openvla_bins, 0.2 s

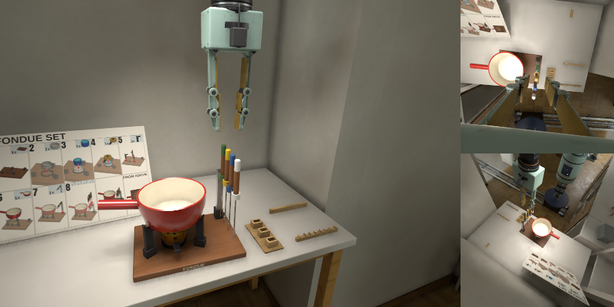R -6 -84 626, -4 93 37, 95 -9 31, 46. Camera 1200, 3 -94 -34

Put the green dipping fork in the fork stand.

134 113 109 128 128 128 69
